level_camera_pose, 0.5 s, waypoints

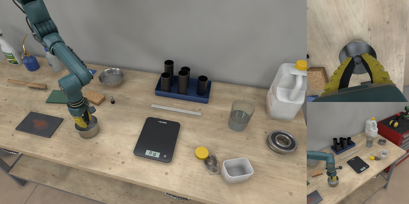R -350 762 620, 0 100 0, -28 0 -96, 18. Base. Camera 824, -4 72 70, 100 5 0
R413690405500600500472500404018 B500500500

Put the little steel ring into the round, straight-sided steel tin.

R413703405500600500472500404014
